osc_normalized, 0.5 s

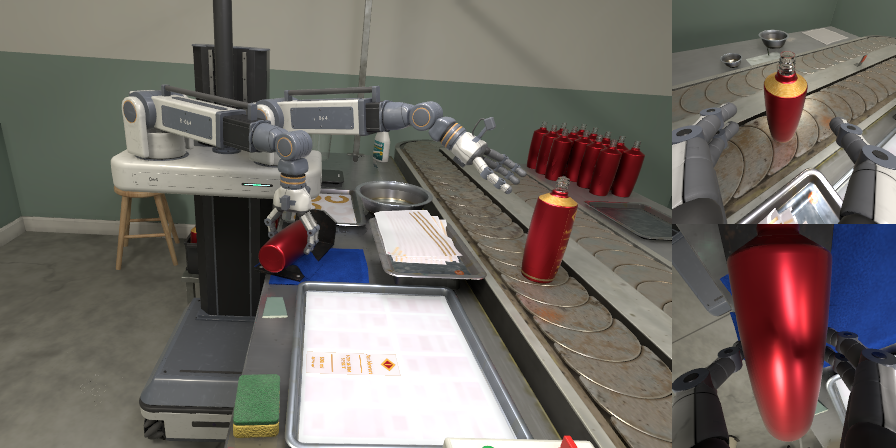R 343 232 62, 2 0 -100, 37 93 1, 78, tips 0 -48 145, 12 47 147, -12 47 147. L 411 717 270, 49 74 -46, 83 -55 0, 103, tips 0 61 146, 12 -59 147, -12 -60 147. Camera 1325 284 529, -92 5 -38, 3 100 7

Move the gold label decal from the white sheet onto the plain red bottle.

[0.000, 0.000, 0.000, 0.000, 0.000, 0.000, -0.56, 0.000, -0.061, 0.000, 0.000, 0.055, 0.000, 0.000, 0.055, 0.000, 0.000, 0.000, 0.000, 0.000, 0.000, 0.000, -0.64, 0.000, 0.000, 0.000, 0.000, 0.000, 0.000, 0.000, 0.000, 0.000]
